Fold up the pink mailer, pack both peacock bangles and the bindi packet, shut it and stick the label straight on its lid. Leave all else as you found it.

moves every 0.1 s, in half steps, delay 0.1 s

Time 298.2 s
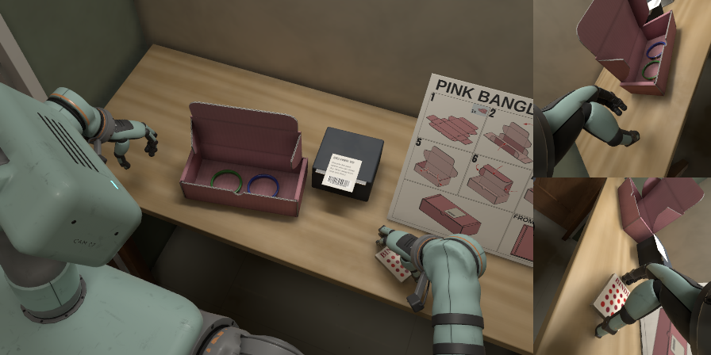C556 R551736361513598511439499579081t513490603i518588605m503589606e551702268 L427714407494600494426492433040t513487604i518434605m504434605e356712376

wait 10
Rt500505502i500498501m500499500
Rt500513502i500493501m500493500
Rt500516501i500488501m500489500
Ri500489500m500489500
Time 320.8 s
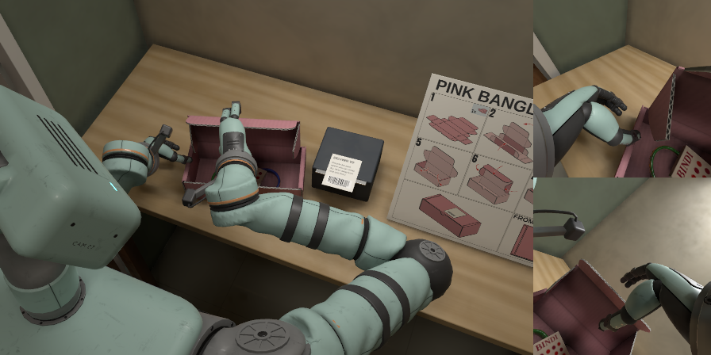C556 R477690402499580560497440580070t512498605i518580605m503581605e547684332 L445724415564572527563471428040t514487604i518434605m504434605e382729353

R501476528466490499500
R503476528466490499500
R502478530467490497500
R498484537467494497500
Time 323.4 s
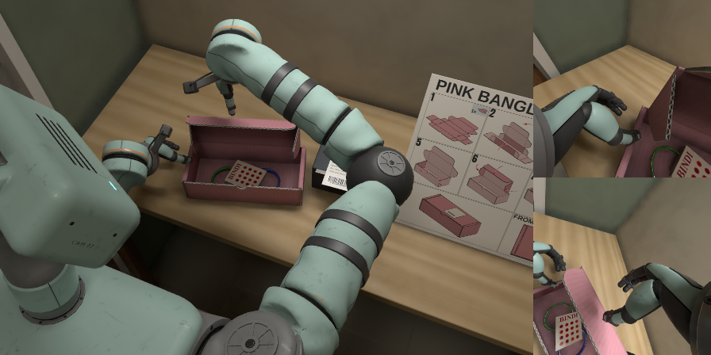C556 R473688421502599490475511596046t512510605i517568606m503568606e532657354 L445724415564572527563471428040t515487605i518434605m504434605e382729352

R499512485492500497500t500499500i500499500m500499500
R497522472487500496500t500499500i500502500
R495520471491500497500t500497500
R498518476
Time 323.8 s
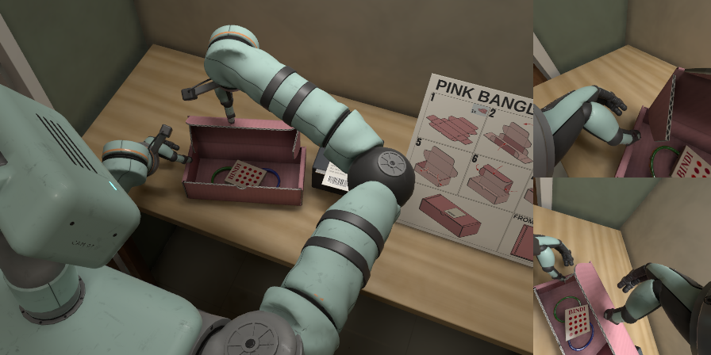C556 R473692417504599484475516595043t513511605i517566606m503567605e532657354 L445724415564572527563471428040t515487605i518434605m504434605e382729352

R497518478
R497520478
R497522478 Lt485492497
R497524478
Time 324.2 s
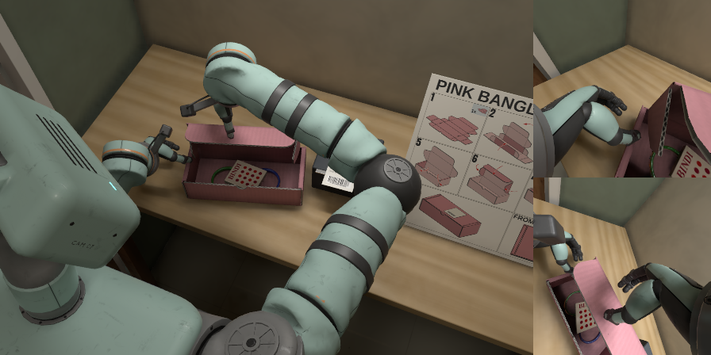C556 R472696412505599484475517595044t513511604i517568605m503567606e534659352 L445724415564572527563471428040t515487605i518434605m504434605e382729352

R498520480508500503500
R499514485517500506500 Lt485492498
R500512487519500506500
R499512489520500504500
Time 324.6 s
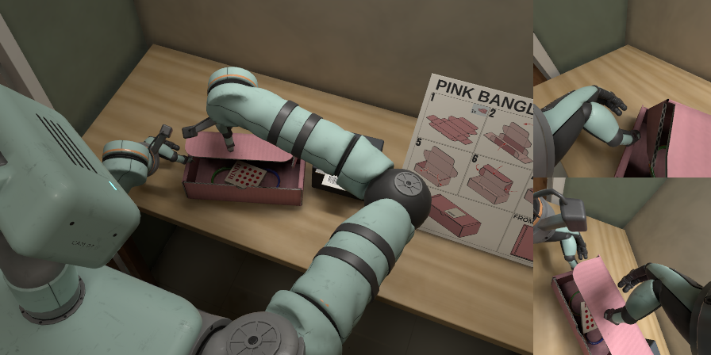C556 R472700408502600492475509596044t512511604i517568605m503567606e538663349 L445724415564572527563471428040t514487604i518434605m504434605e382729352

R499518489523500506500
R499522489527500507500
R499524496523500506500
R500524500518500504500
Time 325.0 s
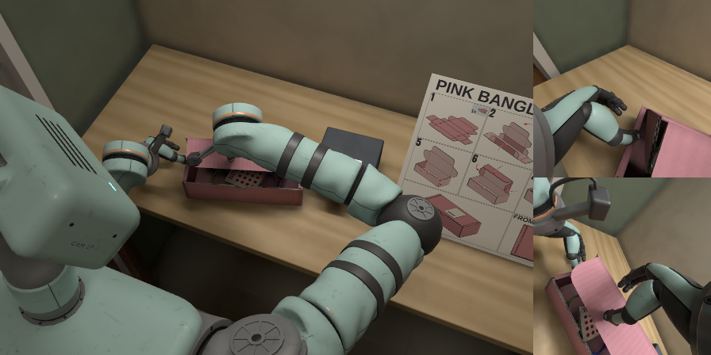C556 R472704406498600509475490596045t513510604i517568605m503567606e543671343 L445724415564572527563471428040t515487604i518434605m504434605e382729352

R501526504
R500526506504500501500t500503500
R499526504
R500526500506500502500t500505500
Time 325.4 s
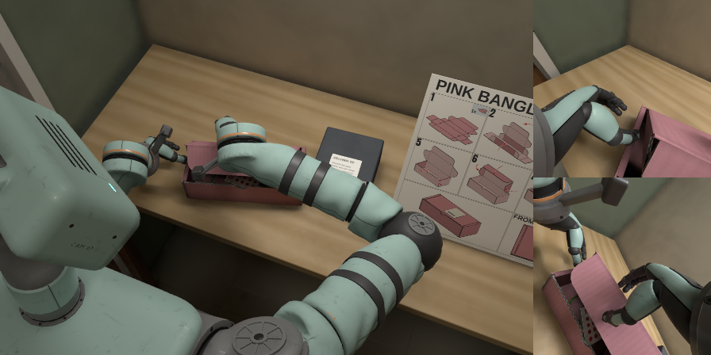C556 R472709406496599515475484596047t513508604i517568605m503567606e543677340 L445724415564572527563471428039t515486604i518434605m504434605e382729353

R501524498512500502500
R501520498514500503500t499506500
R500512500509500503500t499507500
hold
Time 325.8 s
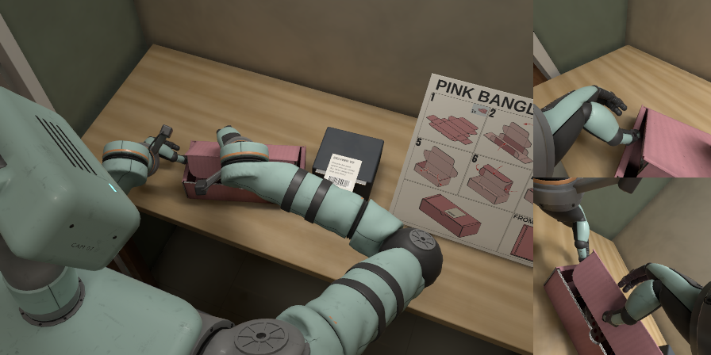C556 R472713405494597522475477594047t513508604i517568605m503567606e544683337 L445724415564572527563471428039t515486604i518434605m504434605e382729353

Rt499507500 Lt484493498
Rt499507500
Rt499508500 Lt484494498
hold
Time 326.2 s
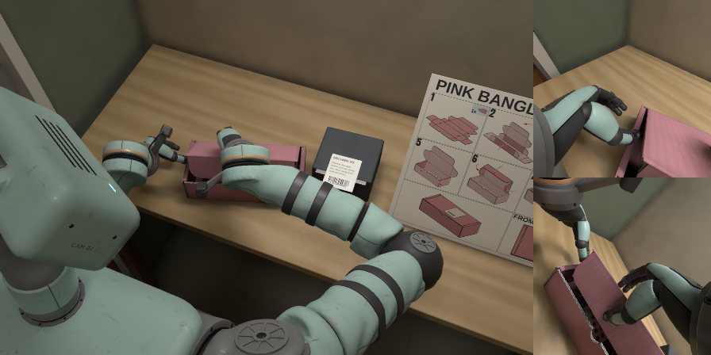C556 R472714405494597523475477594045t513510604i517568605m503567606e544684336 L445724415564572527563471428039t515486604i518434605m504434605e382729353

hold
hold
hold
R499504504502500501500t500506500
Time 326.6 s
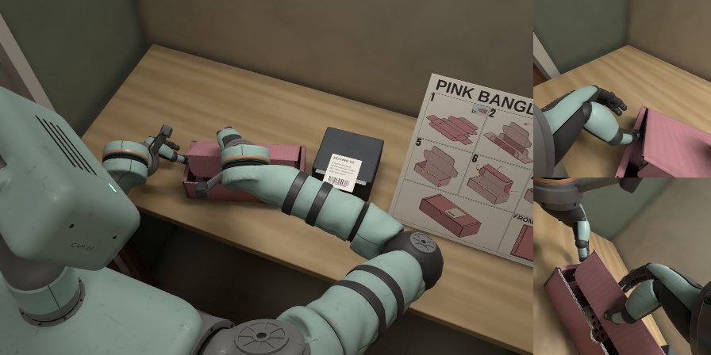C556 R472714405494597523475477594044t512511605i517568605m503567606e544684336 L445724415564572527563471428039t515487604i518434605m504434605e382729353

R499508502508500501500
R501512498512498502500
R500516494513498504500
R498516493513500504500 Lt484494498
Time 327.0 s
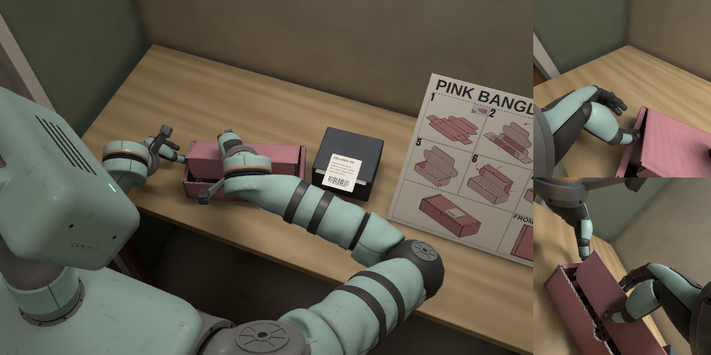C556 R472715404492596528475471592043t513512605i517568605m503567606e545686333 L445724415564572527563471428039t515487604i518434605m504434605e382729353

R498512493
R499510496
R498508499i501498500
Rt500504499i501497500 Lt484494498
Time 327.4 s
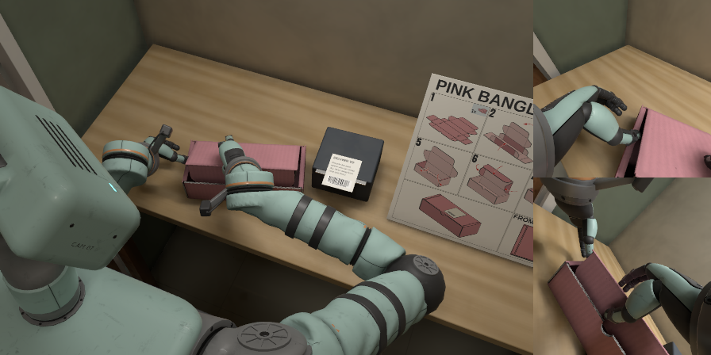C556 R472717403491594533476466591045t513512605i517570605m503569605e545691329 L445724415564572527563471428040t514487605i518434605m504434605e382729353

Ri501496500
hold
Ri500495500m500498500
hold
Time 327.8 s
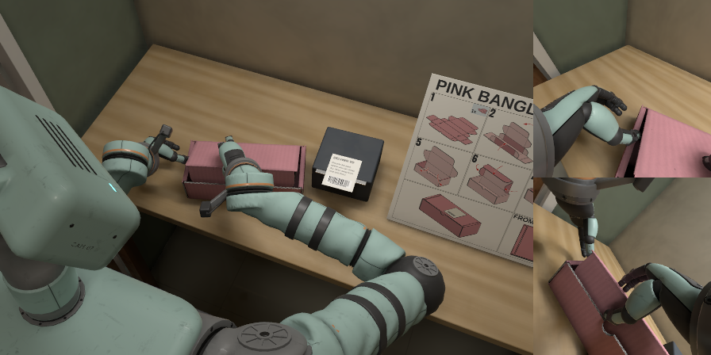C556 R472718403491594533476466591046t513510604i518569605m503569605e545691329 L445724415564572527563471428040t514487605i518434605m504434605e382729353

Rm500497500
Ri500495500 L500504500
Rm500497499 L500494500
R504502499485500495500i500495499 L499484502t485495497
R508502496470500490500t499507500i500494500 L497472501t488496497
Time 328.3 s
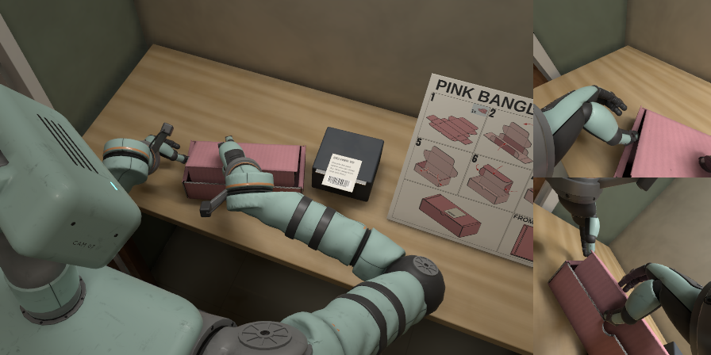C556 R472718403491594531476467591046t513510604i518569605m503568605e545691329 L446723416563573527563472428039t510486605i518434605m504434605e383729352

R506502496466500489500 L495452509501492503500t493496498
R501500496467500491500i500494500 L497438516502486501500t503500501e569488515
R499502496471500492500m501498500 L501458509t510504502e544490515
R499504496473500493500m500500501 L501484503t511504502e515496505
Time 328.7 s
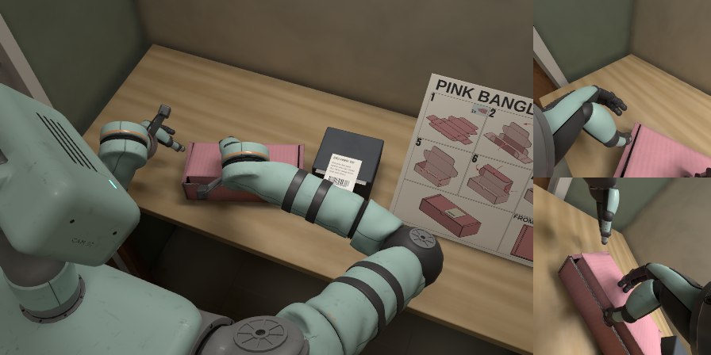C556 R473718402498600508474492596041t513514605i518569606m503566605e545683336 L445713418561573531568472432036t503483603i518434605m504434605e394728354

R499504497473500493500t499502500i499494499m500501501 Le501498503
R498504499475500494500t500498500 L499498497500498500500
R498508499483498494500t500496500m500501500
R498508499t501496500i500503500m500501500 Lt501501500
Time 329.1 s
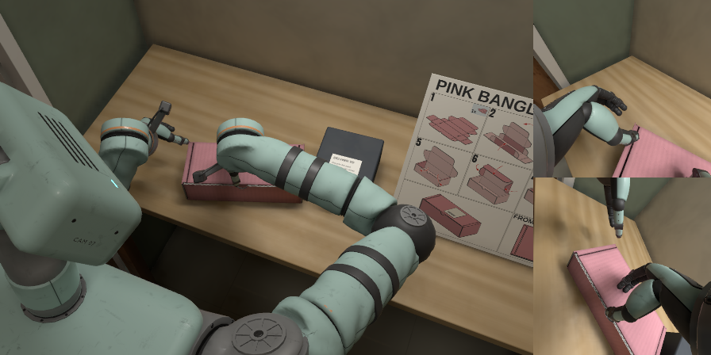C556 R473720401503599490474511596037t512515604i517563605m503567605e542677342 L445712419560573531568473432039t512486605i518434605m504434605e396728354

Ri500504501
R499502497t500498500i500504501
Ri500504501
Rt500499500i501504500m500501501
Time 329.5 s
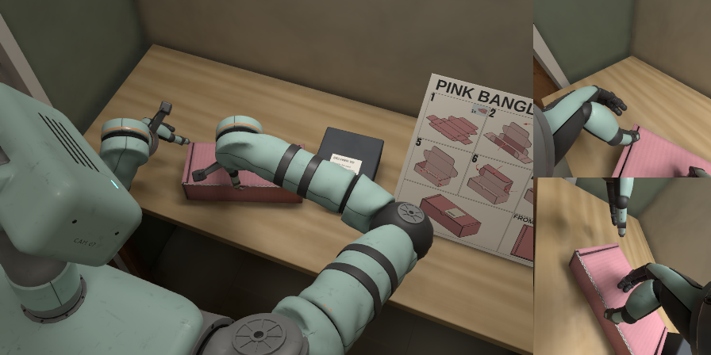C556 R473720401503599488473512596043t513511604i517565605m503567605e541677343 L445712418560573532569473432040t513487605i518434605m504434605e396728354

R500504500i501504500
Ri501505500
R500498500
R498488499i500505500
R498468499m500502501
R499438497i500499500m501500500
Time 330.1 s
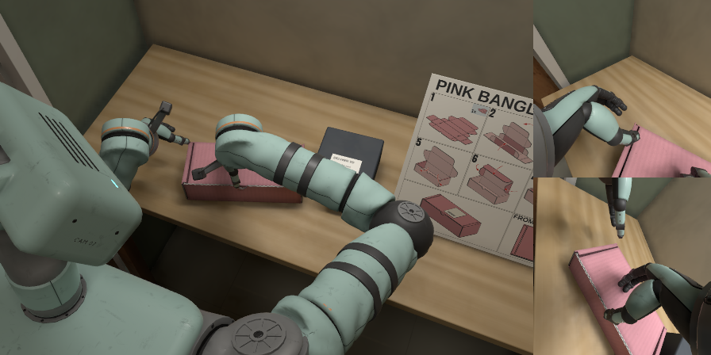C556 R473719401503599488473513596045t513511604i518570605m503568606e541676344 L445712419560573531569473432040t513487605i518434605m504434605e396728354

R499440497m500500499
R499470497i500498500m500499499
hold
hold
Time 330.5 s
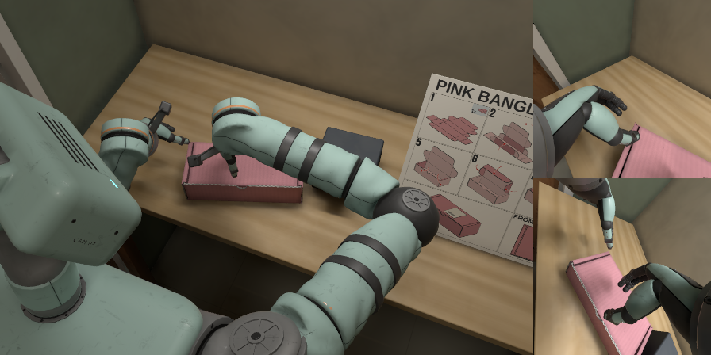C556 R473710401503599488473512596045t513511604i518568605m504568605e542670345 L445712418560573532568473432040t513487605i518434605m504434605e396728354

hold
Rt500499500i500501500m500499500
Rt500495501i499506501m500491497
Rt500487501i497513501m500476483
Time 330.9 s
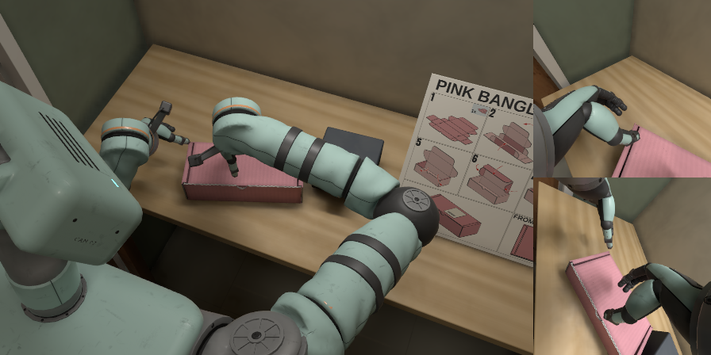C556 R473710401503599488473513596045t513511605i518569605m504567605e542670345 L445712419560573532569473432040t513487605i518434605m504434605e396728354

Rt500482499i496517499m501472467
Rt500484498i496514498m502480464
Rm501492478
hold
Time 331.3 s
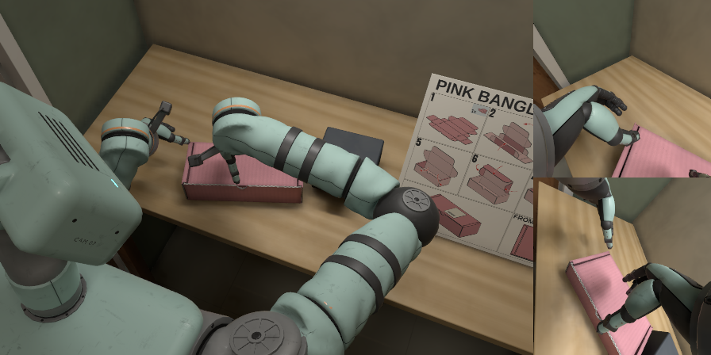C556 R473710401503599488473513596058t513492604i514588604m505537569e542670345 L445712419560573531569473432040t513487605i518434605m504434605e396728354

Rm500500496
hold
R508496494507506498500t500505501i500495501
R527496488521512494500t500510501i500489501
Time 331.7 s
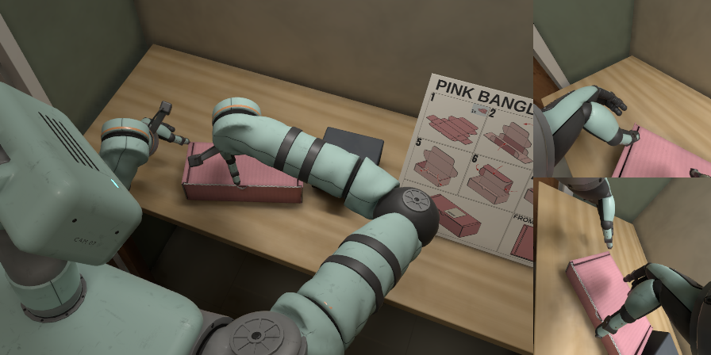C556 R474710401504599489474512596060t513490603i513587604m505537563e542670345 L445712419560573531569473432040t513487605i518434605m504434605e396728354

R540496482528516492500t500514501i500488500
R541496480530516493500t500512500i500492499
R541496480530516493500t500511500i500492499
R541496480528518491500t500512500i500489500
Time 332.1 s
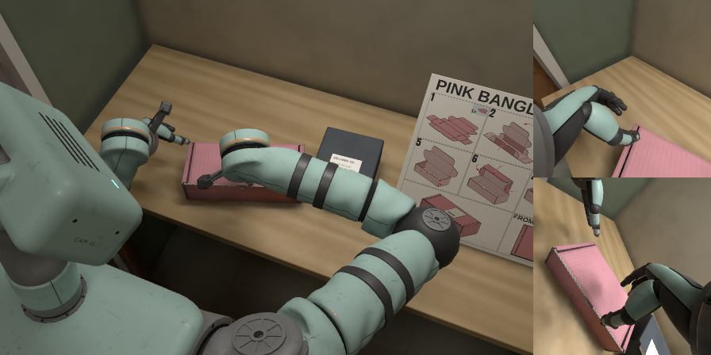C556 R482709398508599509486492599038t513505605i513573605m505537563e548672338 L445712418560573531568473432040t513487605i518434605m504434605e396728354

R540498482528518491500t500512500i500487500
R540498482528518491500t500510500i500488500
R540498482530518491500t500508500i500489500
R538498481530516491500t500509500i500495500e515522463
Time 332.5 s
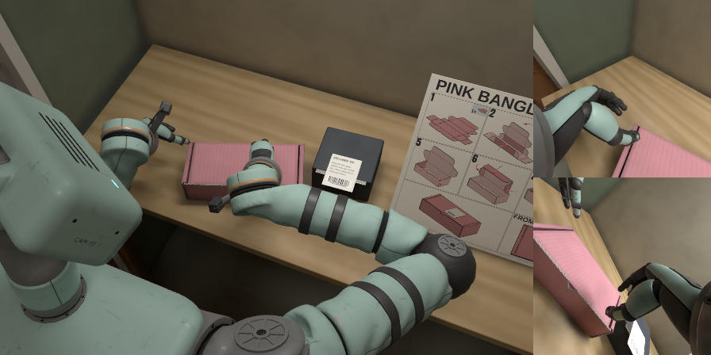C556 R493709394518593532500467595016t513518605i513558605m505537563e554678328 L445712419560573531568473432040t513487605i518434605m504434605e396728354

R540498482528516491500t500503500i500496500e512520464
R540498482530518491500t500504500e510526463
R539500484530518491500t500505498i500493498m500500499e508528463
R539500484528518491500t500502500i500499500e506526464
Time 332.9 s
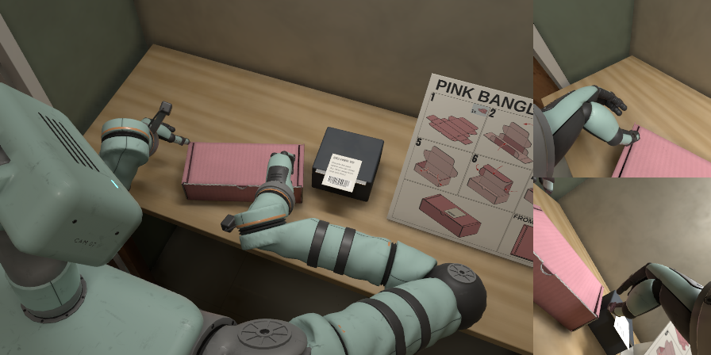C556 R502709392527584547508449586010t513523605i513554605m505537563e556682321 L445712418560573531569473432040t513487605i518434605m504434605e396728354

R539500484530518491500e503524465
R537500483530518493500e503522467
R539502484530518491500
R539506484530518491500
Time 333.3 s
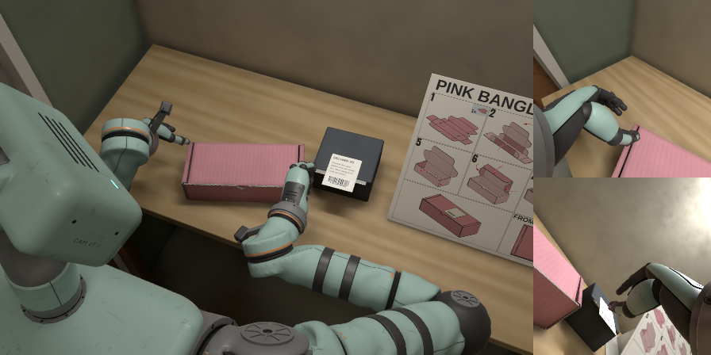C556 R511708389539569560515430570008t513525605i513553605m505537562e557687313 L445712418560573531568473432040t513487605i518434605m504434605e396727354

R536526487526516492500
R527558494517512493500e489530484
R515558499509506497500e489524494
R504528499504502499500
